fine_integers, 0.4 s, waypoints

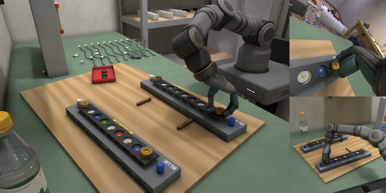R 480 253 69, 0 0 -100, -70 71 0, 25, tips 12 18 105, 18 56 105, 3 55 105. Base. Camera 911 654 411, -38 -80 -47, -90 44 -3
48047,25338,6895,11911,-29025,7,2473,1204,1803,10487,1777,5567,10550,315,5504,10531,0,0,0

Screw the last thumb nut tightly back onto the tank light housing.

48027,25401,6870,-1251,-31380,-13,722,1321,3082,10238,1784,4896,10403,355,5208,10422,0,-1,-1
